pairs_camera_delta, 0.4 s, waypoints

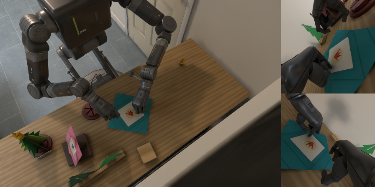R -148 111 936, 19 58 80, 81 37 -46, 34, tips 15 10 114, 16 76 108, 6 42 75, -10 40 66, -21 39 59. L -8 98 978, 8 76 65, 51 -59 63, 0, tips 21 -44 80, 17 -47 124, 6 -44 74, -10 -40 66, -22 -38 59. Camera 928, 2 -46 -89

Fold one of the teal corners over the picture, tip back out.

R: position x=-41 y=+55 z=-37 rotation rx=-0.9 ry=-6.0 rz=-3.5 grip=-4 thumb thumb_x=+2 thumb_y=+5 thumb_z=-6 index index_x=-1 index_y=+1 index_z=+0 middle middle_x=+0 middle_y=+1 middle_z=-1 little little_x=+0 little_y=+0 little_z=-1 | L: position x=+0 y=+3 z=+10 rotation rx=+1.1 ry=+0.1 rz=-0.1 thumb thumb_x=+0 thumb_y=+0 thumb_z=+0 index index_x=-1 index_y=-5 index_z=+2 middle middle_x=+0 middle_y=+0 middle_z=+0 ring ring_x=+0 ring_y=+0 ring_z=-1 little little_x=+0 little_y=+0 little_z=+0
